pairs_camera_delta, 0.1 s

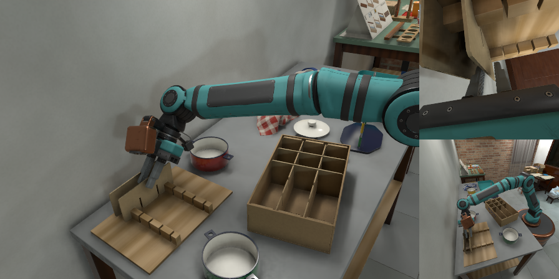R -166 111 902, -39 92 -8, 79 29 -55, 20. Camera 650, -7 -84 -54

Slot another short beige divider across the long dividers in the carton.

position x=+0 y=+0 z=+0 grip=-19
